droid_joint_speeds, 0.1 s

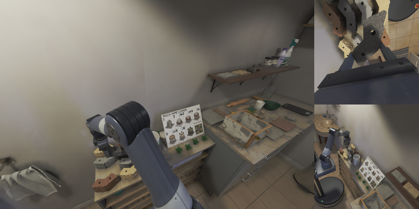R joints -28 41 74 0 64 -65, 513 242 239, 1 1 -100, -100 -5 -1, 78. Torso joints 582. Base. Camera 23 119 829, 77 -34 -54, -40 -92 0

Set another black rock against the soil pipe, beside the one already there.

[0.55, -0.04, 0.05, -0.04, 0.05, 1.54, 0.45, 0.000, 0.000, 0.000, 0.00]
